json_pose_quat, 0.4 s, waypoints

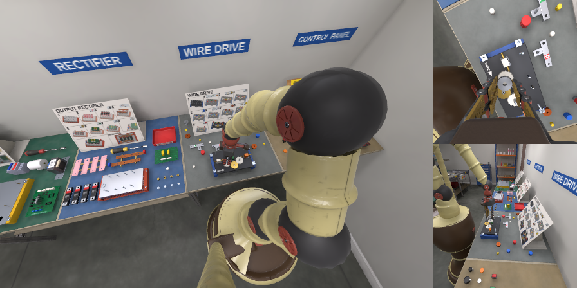R 369 35 968, 0 1 -100, 93 -36 -1, 35. Base. Camera 40 176 1730, 50 -12 -86, -23 -97 0
{"arm": {"position": [0.369, 0.035, 0.968], "rotation": [0.005, -0.824, -0.567, -0.001], "gripper": 0.035}, "base": [0.000, 0.000, 0.000]}

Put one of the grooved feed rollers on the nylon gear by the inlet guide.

{"arm": {"position": [0.369, 0.032, 0.959], "rotation": [0.001, -0.824, -0.567, 0.000], "gripper": 0.026}}
